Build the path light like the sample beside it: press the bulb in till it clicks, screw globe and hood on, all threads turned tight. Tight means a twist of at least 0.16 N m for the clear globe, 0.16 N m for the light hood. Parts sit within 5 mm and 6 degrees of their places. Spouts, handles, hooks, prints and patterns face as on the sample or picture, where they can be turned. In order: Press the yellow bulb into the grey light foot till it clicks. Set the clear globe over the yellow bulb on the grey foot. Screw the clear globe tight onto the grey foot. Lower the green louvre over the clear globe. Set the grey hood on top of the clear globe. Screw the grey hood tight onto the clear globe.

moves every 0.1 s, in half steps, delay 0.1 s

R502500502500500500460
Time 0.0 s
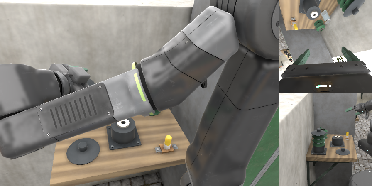C534 R478568357541543580426464557110e537505305

R510510510496504501460
R525528524489508504460
R542542537479514508460
R555550542476518511471
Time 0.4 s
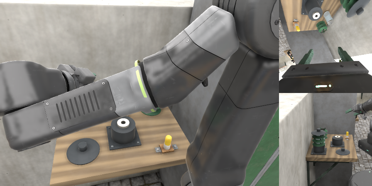C534 R482572360544549576430466562074e537505306

R561552539474520513500
R561548533474522515500
R558544525475522517500
R555540520477522519500
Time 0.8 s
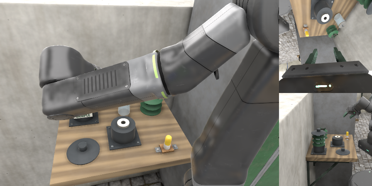C534 R495583369548567556444473579056e543505308

R554534514480524520500
R553530510482524522500
R548528507484524522500
R545526503486524523500
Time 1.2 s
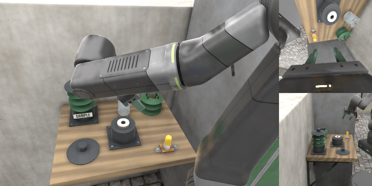C534 R507591371544582536464479591056e550504306

R543524500488524523500
R540520498488526523500
R536520497490526522500
R534520497492526524500
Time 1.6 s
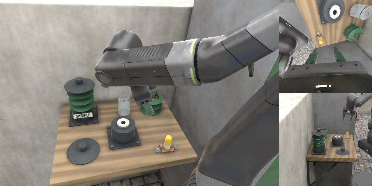C534 R516596372534592520486484598056e556505303

R532520496492526524500
R530520496494528524500
R526522497496528523500
R524522495498528523500
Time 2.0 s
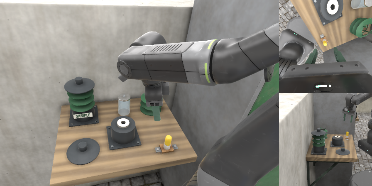C534 R523601371519598510510488599056e560505298

R524524497500528522500
R522524500500528522500
R522526500502530522500
R520528500504530522500
